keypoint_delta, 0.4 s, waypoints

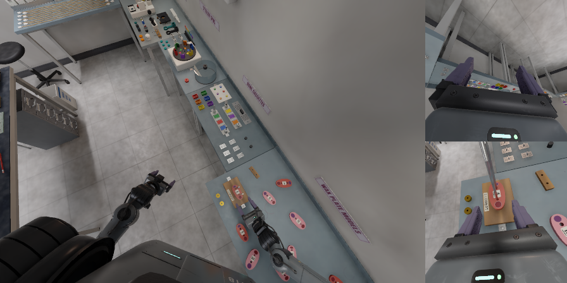R 174 892 -21, -35 61 71, 90 0 44, 67. L -254 801 103, 9 90 43, -86 -14 48, 94. Base. Camera 984, 0 93 36, 100 0 0

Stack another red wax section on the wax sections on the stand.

R497514361498500497497500499 L500500500 B500500500
